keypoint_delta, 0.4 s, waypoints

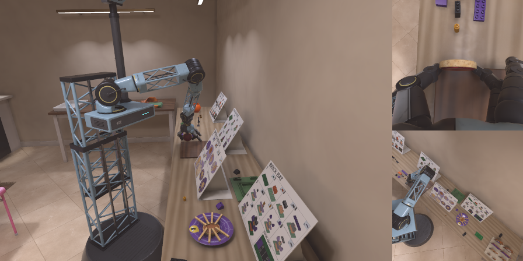R -89 742 1847, -3 88 47, 100 1 5, 68, tips 0 -47 175, 30 111 168, 0 44 178, -30 111 168. Base. Camera 792, -1 34 94, 100 2 0

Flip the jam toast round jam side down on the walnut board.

R501493511523514472485512469t500504500i500500500m500495500r500500499 B500500500
